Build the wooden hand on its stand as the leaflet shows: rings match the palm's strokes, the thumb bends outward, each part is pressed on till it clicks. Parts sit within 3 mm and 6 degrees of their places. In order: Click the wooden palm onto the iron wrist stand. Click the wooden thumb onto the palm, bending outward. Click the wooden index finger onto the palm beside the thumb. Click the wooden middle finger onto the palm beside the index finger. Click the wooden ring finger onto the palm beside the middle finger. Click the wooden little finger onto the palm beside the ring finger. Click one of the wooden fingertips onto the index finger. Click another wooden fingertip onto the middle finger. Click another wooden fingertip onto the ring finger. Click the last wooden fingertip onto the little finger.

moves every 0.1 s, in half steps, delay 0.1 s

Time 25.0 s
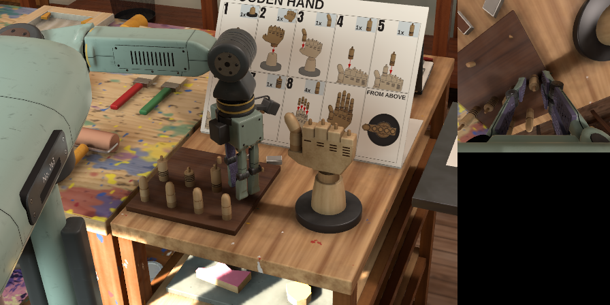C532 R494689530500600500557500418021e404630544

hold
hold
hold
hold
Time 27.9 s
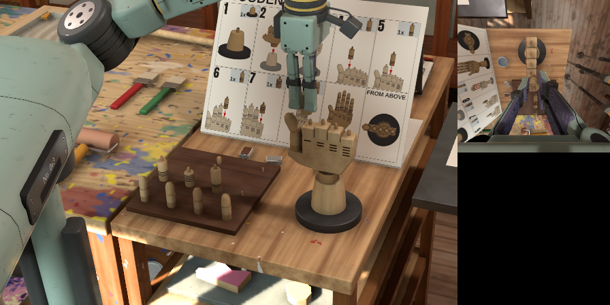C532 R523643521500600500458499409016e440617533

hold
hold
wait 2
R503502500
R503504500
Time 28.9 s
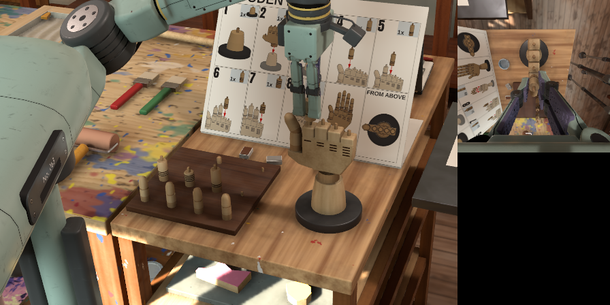C532 R524647522500600500458500409016e440619534

R500516500
R500514500
hold
R501516502
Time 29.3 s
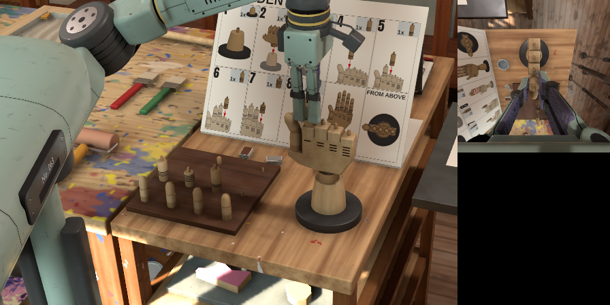C532 R524648522501600500458501409016e440619534

R501510502
R501504502
R500500500
R500496500e506504501
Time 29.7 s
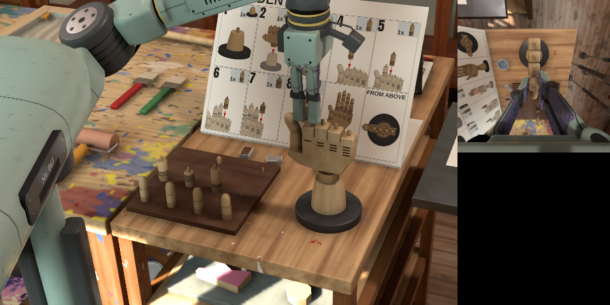C532 R524649522500600500458500409016e440619534

R500494500
hold
hold
R500500500
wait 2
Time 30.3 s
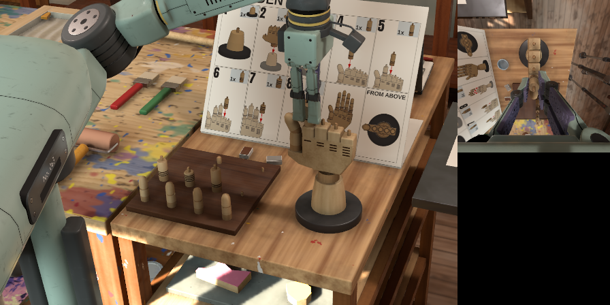C532 R524649522500600500458500409016e440620535

hold
R500500500500500500510
hold
hold
hold
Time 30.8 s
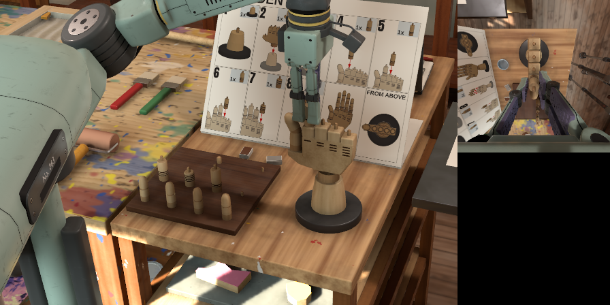C532 R524649522500600500458500409026e440620535

R500492500500500500507
R500476500
R496462501
R485456504
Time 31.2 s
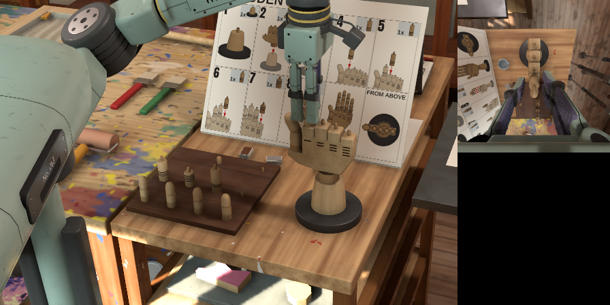C532 R524645522500600500458500409033e441618533

R467466510500498500500
R442496519500494500500
R425528527500490500500
R419552529500488500500
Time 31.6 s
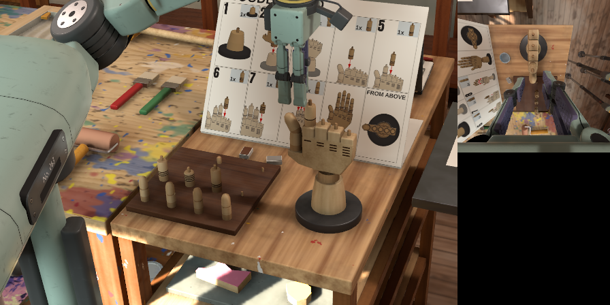C532 R517640524500600500459500409034e435616535

R419564526498486501500
R421570525498486501500e403520518
R424572525498486501500e404512510
R425576524500486503500
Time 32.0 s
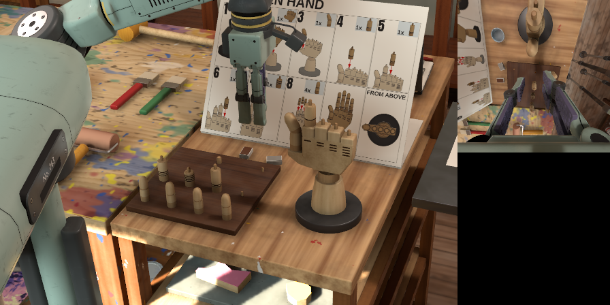C532 R498655531501600500470500405033e410622541

R433576521498488501500
R445572517498492501500
R455560514500494500500
R473542508
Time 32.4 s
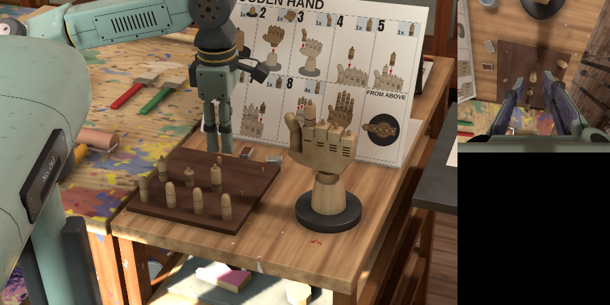C532 R485671535500600500477500403034e396630543

R488524504
R497510502
hold
R500500500
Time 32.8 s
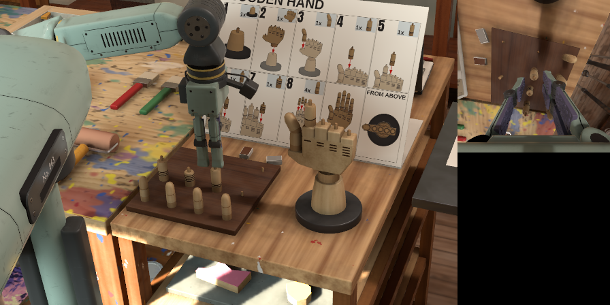C532 R482675536500600500478500402033e394632543

hold
hold
R502514499
R502530499
R500548500
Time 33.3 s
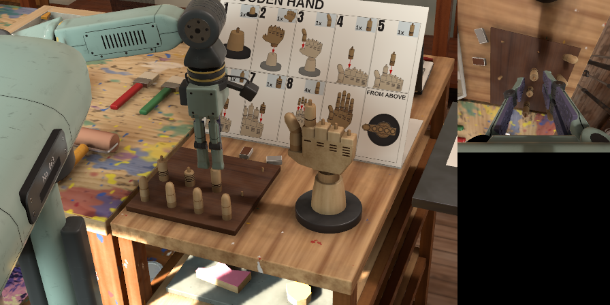C532 R483678536500600500478500402034e394633543

R500558500
R499550498
R500532500
R500514500
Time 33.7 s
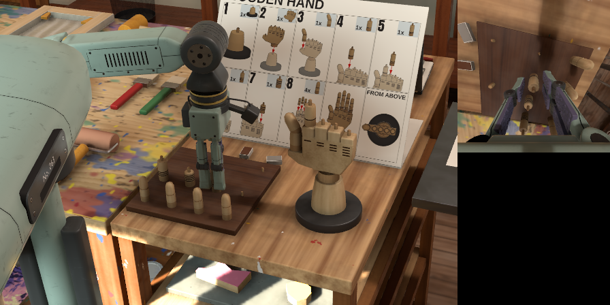C532 R483688536500600500478500402034e393638544

hold
hold
R500498500500500500467
hold
hold
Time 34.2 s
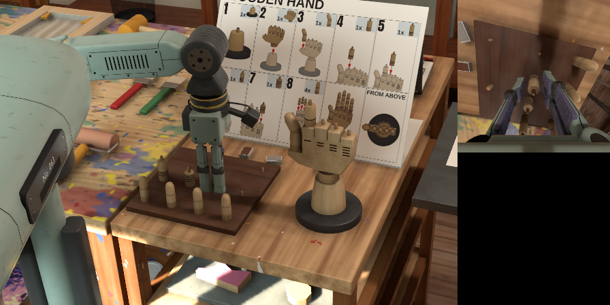C532 R483688536500600500478500402030e393638544

hold
hold
hold
hold
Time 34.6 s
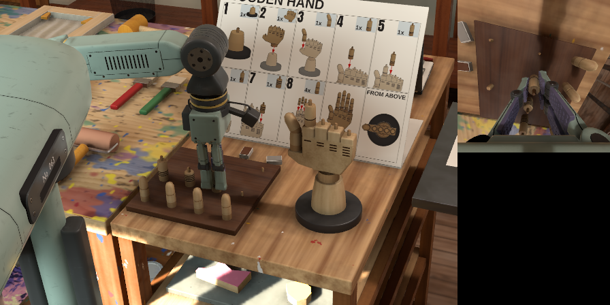C532 R483688536500600500478500402017e393638544

hold
hold
hold
R500486500
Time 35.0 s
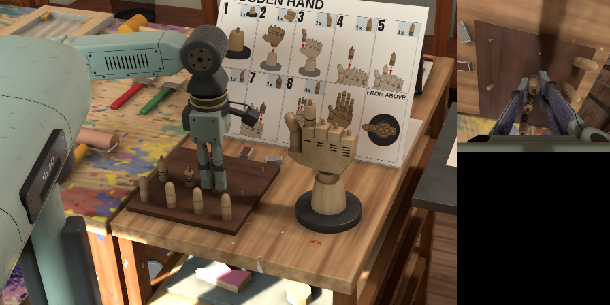C532 R483688536500600500478500402016e393638544

R502468499
R516444495
R533426490
R546414485
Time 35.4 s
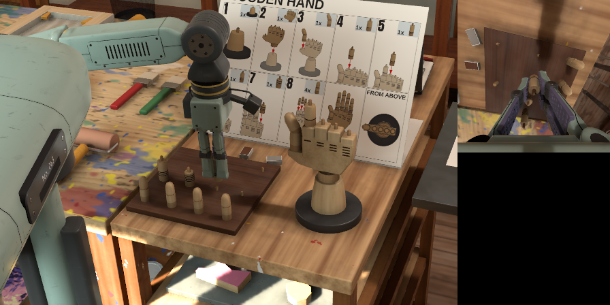C532 R486678535500600500478500402016e397632544

R554412482
R558414481
R560416480
R561418478
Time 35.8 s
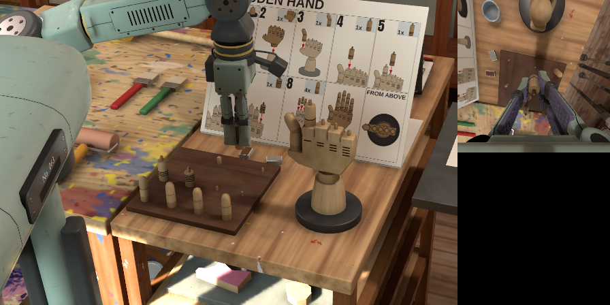C532 R497659531500600500478500402016e411622541

R564416479
R566420478
R570424477
R575430476
